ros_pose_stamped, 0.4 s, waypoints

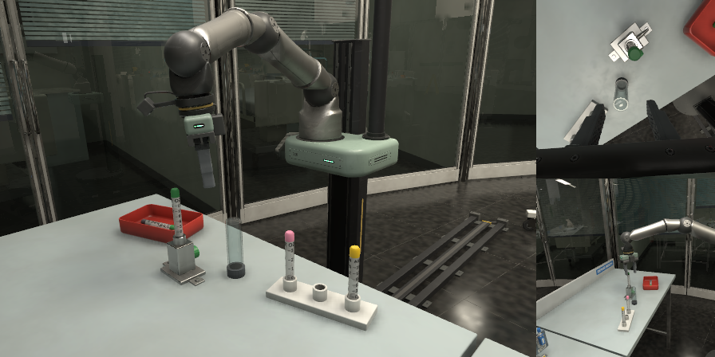R 681 241 209, -8 5 -100, -55 -83 0, 54. Camera 1100 844 425, -66 -69 -29, -72 70 -3
pose: {position: {x: 0.6810, y: 0.2409, z: 0.2093}, orientation: {x: -0.957, y: 0.288, z: 0.044, w: 0.013}}
gripper: {position: 0.0536}

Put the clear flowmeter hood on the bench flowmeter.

pose: {position: {x: 0.6529, y: 0.2740, z: 0.1798}, orientation: {x: -0.990, y: 0.142, z: 0.026, w: 0.004}}
